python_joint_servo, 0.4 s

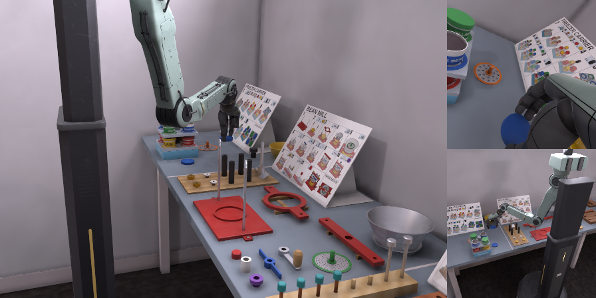R joints -43 11 92 10 -67 -16, 464 426 120, 0 0 -100, 53 85 0, 52, tips 20 21 149, 31 91 150, 8 92 150, -13 50 71. Torso joints 786. Base. Camera -120 -1259 600, 31 91 -29, 95 -32 2
arm.servo_j([-0.749, 0.198, 1.601, 0.171, -1.176, -0.274])
arm.gripper.move(0.052)
arm.move_thumb(0.020, 0.021, 0.149)
arm.move_index(0.031, 0.091, 0.150)
arm.move_middle(0.008, 0.092, 0.150)
arm.move_ring(-0.013, 0.050, 0.071)
torso.move(0.786)
base.move(0.000, 0.000, 0.000)

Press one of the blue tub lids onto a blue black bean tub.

arm.servo_j([-1.014, 0.220, 1.707, -0.168, -1.300, 0.265])
arm.gripper.move(0.037)
arm.move_thumb(0.020, 0.025, 0.148)
arm.move_index(0.031, 0.089, 0.150)
arm.move_middle(0.008, 0.090, 0.150)
arm.move_ring(-0.013, 0.049, 0.072)
